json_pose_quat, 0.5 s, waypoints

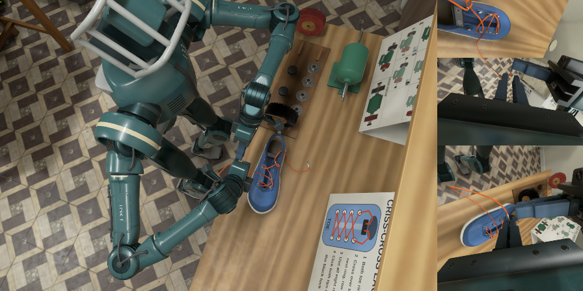R 364 -152 217, 7 67 -74, 6 74 67, 3. L 339 -124 234, -7 -61 -79, -3 -79 61, 12. Base. Camera 471 -415 1252, -19 28 -94, 94 32 -10
{"right": {"position": [0.364, -0.152, 0.217], "rotation": [0.021, 0.038, 0.932, 0.359], "gripper": 0.003}, "left": {"position": [0.339, -0.124, 0.234], "rotation": [0.321, 0.946, -0.023, -0.027], "gripper": 0.012}, "base": [0.000, 0.000, 0.000]}

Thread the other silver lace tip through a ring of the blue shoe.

{"right": {"gripper": 0.000}, "left": {"position": [0.339, -0.138, 0.217], "rotation": [0.321, 0.946, -0.020, -0.033]}}
